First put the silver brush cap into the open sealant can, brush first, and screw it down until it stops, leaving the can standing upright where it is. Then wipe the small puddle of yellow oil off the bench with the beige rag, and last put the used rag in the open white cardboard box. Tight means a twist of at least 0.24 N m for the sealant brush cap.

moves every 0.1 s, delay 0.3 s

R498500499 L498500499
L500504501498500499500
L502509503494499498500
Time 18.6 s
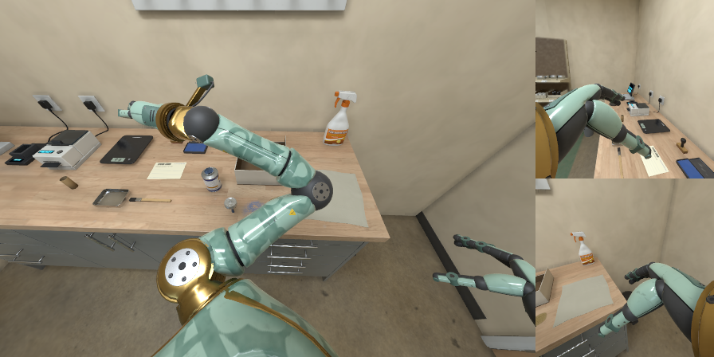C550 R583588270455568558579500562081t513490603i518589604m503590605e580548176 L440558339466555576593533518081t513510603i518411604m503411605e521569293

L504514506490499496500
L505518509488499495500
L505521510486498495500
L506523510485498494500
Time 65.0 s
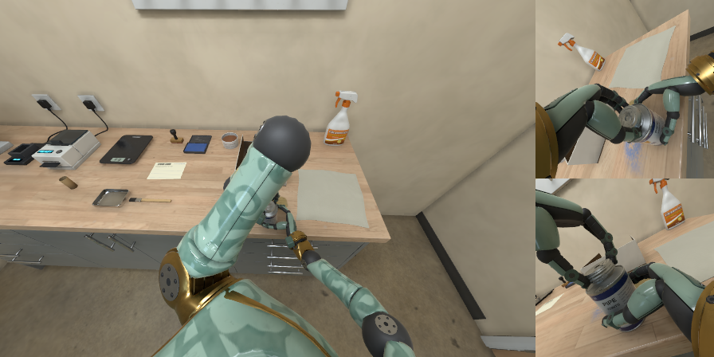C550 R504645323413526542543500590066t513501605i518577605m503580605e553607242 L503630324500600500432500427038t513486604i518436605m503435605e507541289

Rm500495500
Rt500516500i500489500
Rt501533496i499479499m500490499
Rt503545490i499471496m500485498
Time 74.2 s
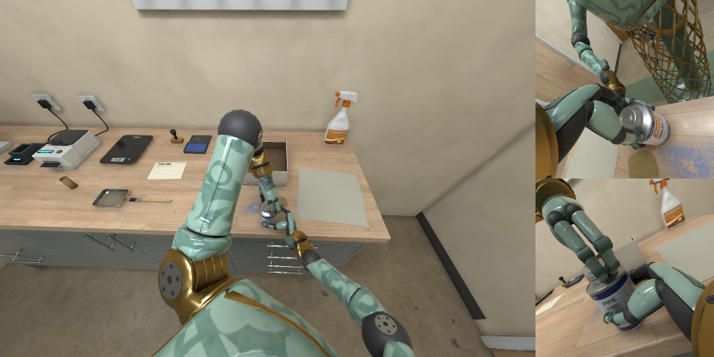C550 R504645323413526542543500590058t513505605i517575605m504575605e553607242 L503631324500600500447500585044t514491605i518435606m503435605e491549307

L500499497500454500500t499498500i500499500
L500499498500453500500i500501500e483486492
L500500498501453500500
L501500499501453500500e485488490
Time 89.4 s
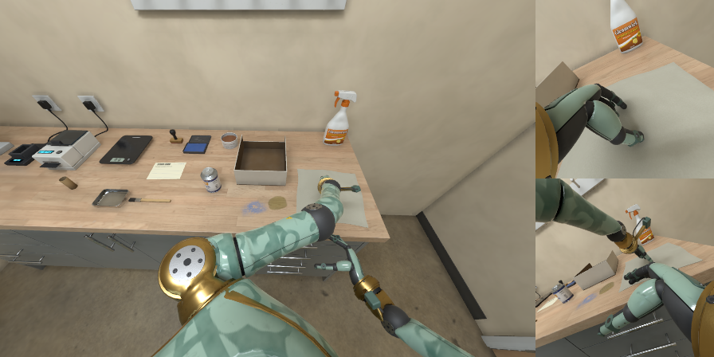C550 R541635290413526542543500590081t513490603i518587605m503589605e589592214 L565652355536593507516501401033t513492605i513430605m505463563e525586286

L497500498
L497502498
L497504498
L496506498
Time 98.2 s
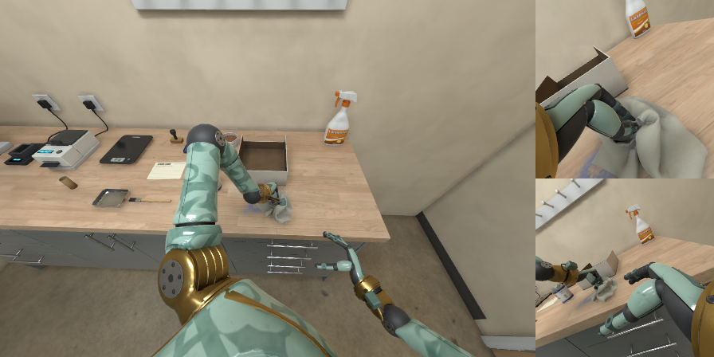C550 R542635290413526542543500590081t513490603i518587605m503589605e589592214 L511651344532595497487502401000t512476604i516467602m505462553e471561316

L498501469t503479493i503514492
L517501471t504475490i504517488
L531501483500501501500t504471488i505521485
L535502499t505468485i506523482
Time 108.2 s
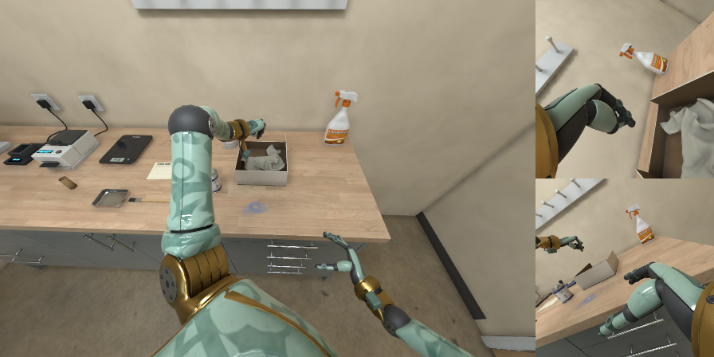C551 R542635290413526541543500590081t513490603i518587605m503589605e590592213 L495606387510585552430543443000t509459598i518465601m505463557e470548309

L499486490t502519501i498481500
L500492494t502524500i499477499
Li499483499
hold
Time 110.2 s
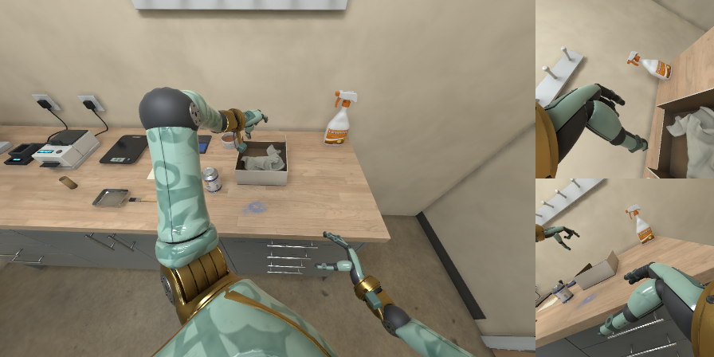C550 R542635290413526542543500590081t513490603i518587605m503589605e590592214 L494595381510585552430543443048t512502604i513420605m505463563e469537301

hold
hold
hold
hold
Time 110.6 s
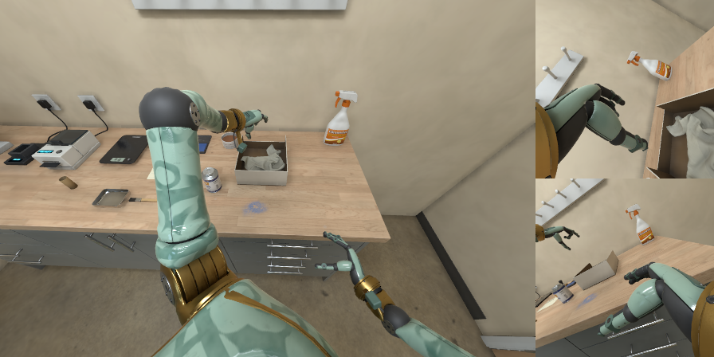C550 R542635290413526542543500590081t513490603i518587605m503589605e590592214 L494595381510585552430543443048t512502604i513420605m505463563e469537301

done
